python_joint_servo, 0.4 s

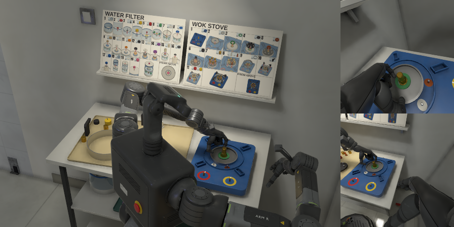R joints 80 52 -75 97 -76 60 -163, 478 -137 200, -35 36 -86, 83 55 -11, 96, tips 15 -12 123, 21 106 124, 4 106 125, -13 107 122, -28 104 102. L joints 88 58 -106 106 58 -40 68, 507 212 85, -5 -29 -96, -100 2 4, 37, tips 16 -11 112, 15 -82 114, 6 -44 69, -10 -40 60, -22 -40 54. Torso joints 302. Base. Camera -543 -887 1309, 48 68 -56, 82 -57 0
right.servo_j([1.400, 0.904, -1.313, 1.687, -1.334, 1.053, -2.844])
right.gripper.move(0.096)
right.move_thumb(0.015, -0.012, 0.123)
right.move_index(0.021, 0.106, 0.124)
right.move_middle(0.004, 0.106, 0.125)
right.move_ring(-0.013, 0.107, 0.122)
right.move_little(-0.028, 0.104, 0.102)
left.servo_j([1.542, 1.017, -1.844, 1.855, 1.013, -0.700, 1.194])
left.gripper.move(0.037)
left.move_thumb(0.016, -0.011, 0.112)
left.move_index(0.015, -0.082, 0.114)
left.move_middle(0.006, -0.044, 0.069)
left.move_ring(-0.010, -0.040, 0.060)
left.move_little(-0.022, -0.040, 0.054)
torso.move(0.302)
base.move(0.000, 0.000, 0.000)

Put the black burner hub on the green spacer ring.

right.servo_j([1.400, 0.902, -1.314, 1.684, -1.334, 1.054, -2.845])
left.servo_j([1.588, 1.159, -1.870, 1.957, 1.112, -0.699, 0.965])
left.move_thumb(0.015, -0.011, 0.112)
left.move_index(0.015, -0.083, 0.114)
left.move_middle(0.006, -0.044, 0.074)
left.move_ring(-0.010, -0.040, 0.066)
left.move_little(-0.021, -0.039, 0.059)
